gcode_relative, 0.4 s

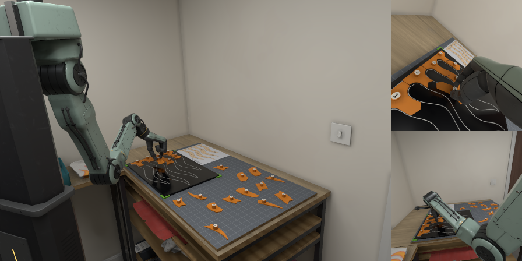R 655 64 70, 2 -2 -100, 86 -51 2, 2, tips 19 41 149, 21 71 150, 8 53 81, -13 50 72. Base. Camera -531 -688 628, 88 38 -29, 38 -92 -7

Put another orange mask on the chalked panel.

G91 G1 X6.8 Y10.6 Z-18.0 A-0.2 B-0.2 C0.4 S0.0
